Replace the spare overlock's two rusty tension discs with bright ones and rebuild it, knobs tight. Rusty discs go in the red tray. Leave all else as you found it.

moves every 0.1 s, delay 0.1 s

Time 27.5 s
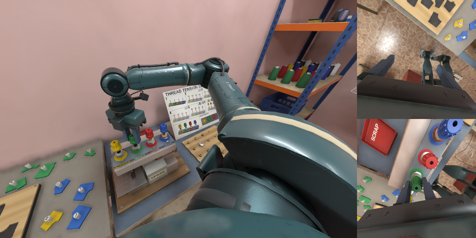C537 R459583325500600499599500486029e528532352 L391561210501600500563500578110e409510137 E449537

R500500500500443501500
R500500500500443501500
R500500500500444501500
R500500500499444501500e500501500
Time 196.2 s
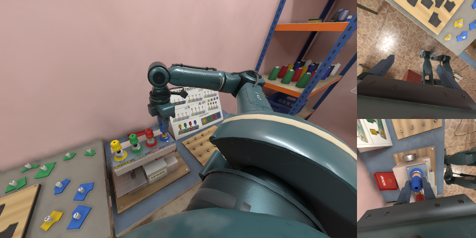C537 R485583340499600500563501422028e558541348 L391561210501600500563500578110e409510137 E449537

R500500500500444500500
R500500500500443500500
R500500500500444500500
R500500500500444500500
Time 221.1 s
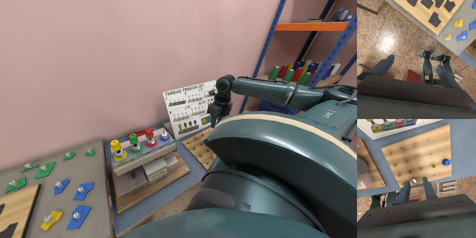C537 R542595363500600500586500551033e598540316 L391561210501600500563500578110e409510137 E449537

R452457481e479506531
R450460481
R447467479
R444474477
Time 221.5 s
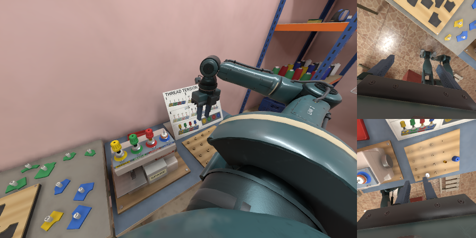C537 R522577355500600500586500551033e586541330 L391562210500600500563500578110e409510137 E449537

R440483476
R440492476
R445498478
R454502481
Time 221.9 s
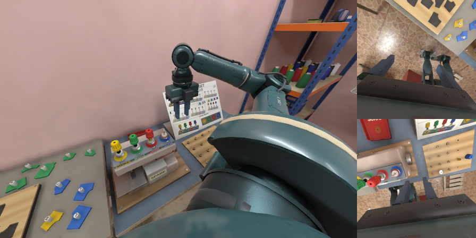C537 R497571345500600500586500552033e565541346 L391562210500600500563500578110e409510137 E449537

R468511487
R480521492
R491530496
R498533499
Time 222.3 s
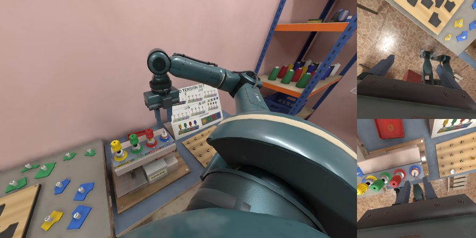C537 R485577340500600500586500552033e556543349 L391562210501600500563500578110e409510137 E449537

R501527500
R501518500
R500509500
hold
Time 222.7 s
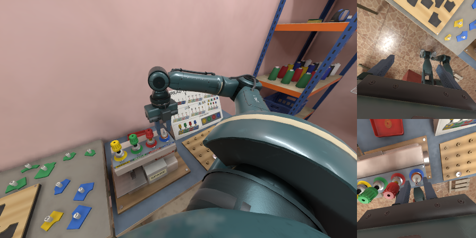C537 R485587340500600500586500552033e558545348 L391562210501600500563500578110e409510137 E449537

hold
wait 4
R500503501
R500507501
R500508500
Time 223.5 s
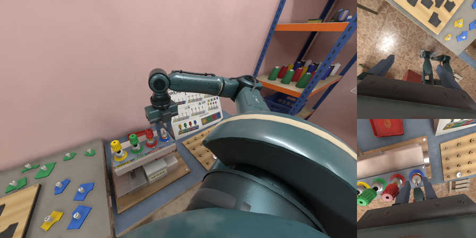C537 R485588340500600500586500552033e558545348 L391562210501600500563500578110e409510137 E449537

R500507500
R500505500
R500502500
hold
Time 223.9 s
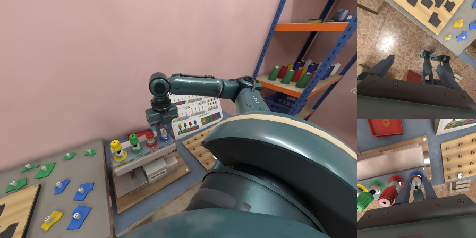C537 R485591340500600500586500552033e558545348 L391562210501600500563500578110e409510137 E449537

hold
R500500500500500500485
hold
hold
hold
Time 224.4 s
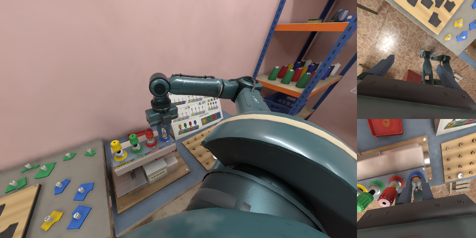C537 R485590340500600500586500552023e558545348 L391562210501600500563500578110e409510137 E449537

hold
R500500500500500500494
R500497500
R500491500
R500483500
R500476500e497492502
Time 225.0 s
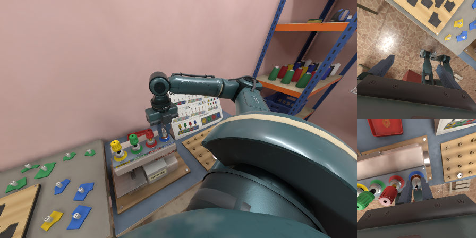C537 R485588340500600500586501552023e558545348 L391562210501600500563500578110e409510137 E449537

R500471500e496491503
R500470500e494492501
R502475500499500500500e496495501
R507486501e504496498
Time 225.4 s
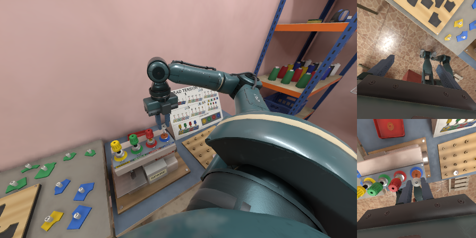C537 R485578340499600500586501552023e557542349 L391562210501600500563500578110e409510137 E449537

R514500503
R521516504
R529529506
R537539507
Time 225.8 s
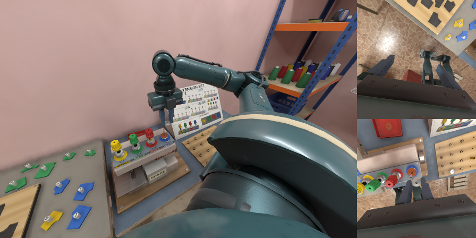C537 R492578341499600499586501552023e566542345 L391561210501600500563500578110e409510137 E449537

R542543507
R544545507
R545546508
R545546508
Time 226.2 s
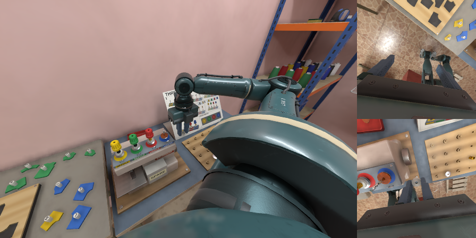C537 R509597344499600499586501551023e585540332 L391561210501600500563500578110e409510137 E449537

R542547508e525492473
R537550507e515494482
R529549505e506497492
R518545503
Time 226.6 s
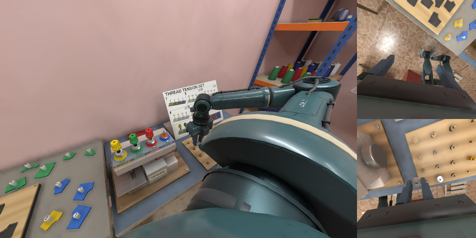C537 R526617347499600498586502551023e592537324 L391561210501600500563500578110e409510137 E449537

R509536501
R503523500
R500512500
hold
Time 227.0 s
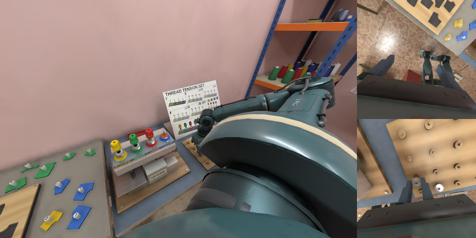C537 R529630348499600499586502551023e590538326 L391561210501600500563500578110e409510137 E449537

hold
hold
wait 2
R500504501
R500507501501500500500
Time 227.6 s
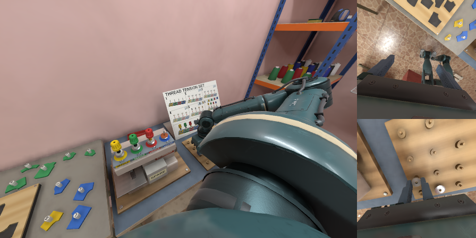C537 R529631348499600499586501551023e590538327 L391561210501600500563500578110e409510137 E449537

R500509500
R500508500
R500505500
hold
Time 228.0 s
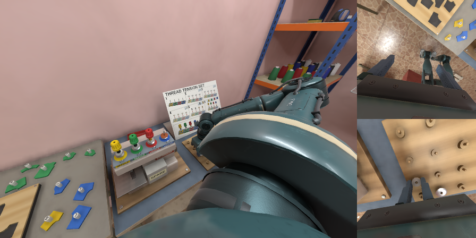C537 R529634348499600500586501551023e588539328 L391561210501600500563500578110e409510137 E449537

hold
R500500500500500500510
hold
hold
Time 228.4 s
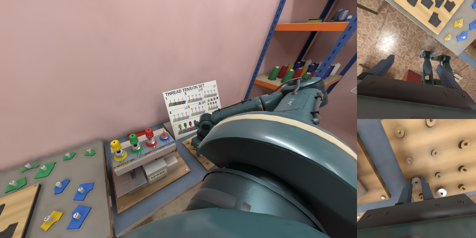C537 R529635348499600500586501551028e588539328 L391561210501600500563500578110e409510137 E449537

hold
R500499500
R500494500
R500487500
R500476500
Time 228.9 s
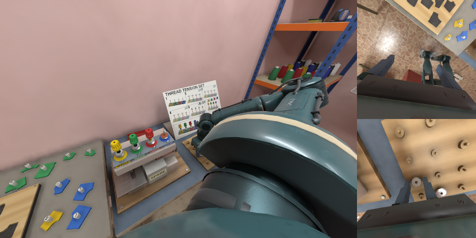C537 R529633348499600500586501551033e589538327 L391561210501600500563500578110e409510137 E449537

R499465500
R490456498e508499490
R479452496500500500508e501503499
R468451495e491508511
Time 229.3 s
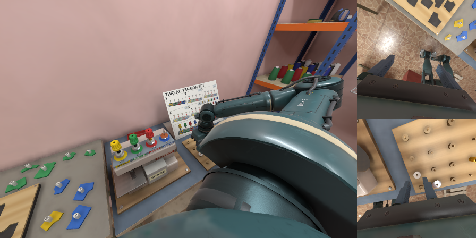C537 R526617348499600500586501551033e592537323 L391561210501600500563500578110e409510137 E449537

R460453493499500500500
R455454492
R454454492
R454453492
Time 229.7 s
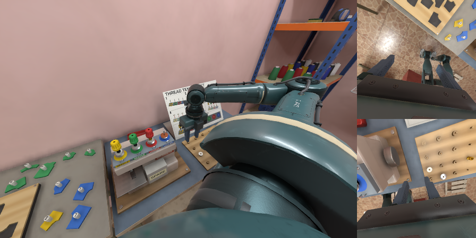C537 R510597345499600499586501552041e582541334 L391561210501600500563500578110e409510137 E449537

R455454491
R458458492e453499529
R463464493e456495523 Le500498500
R472474495
